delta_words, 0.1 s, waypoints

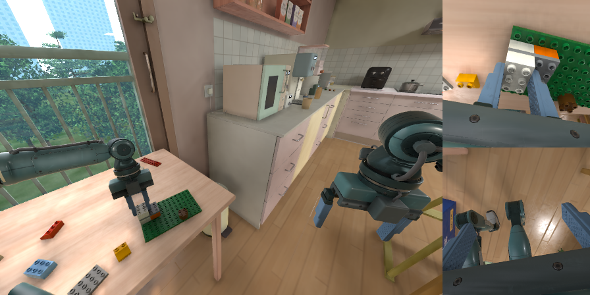R 271 296 191, 0 100 0, 97 0 -23, 110. L -265 413 331, 14 96 -22, 82 1 58, 30. Base. Head 14 29. Camera 464, 0 48 88, 100 0 0

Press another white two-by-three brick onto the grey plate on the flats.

R left 1 away 2 tipaway 0 L down 15 tipaway 1 close 30 B501500500
